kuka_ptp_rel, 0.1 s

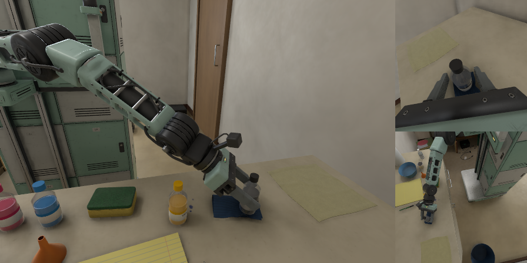R joints -46 81 18 42 16 5 141, 725 583 850, 36 73 -59, 90 -44 0, 60. Torso joints 689. Camera 1020 348 1166, -87 27 -42, 28 96 5

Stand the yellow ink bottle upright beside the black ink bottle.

; hold
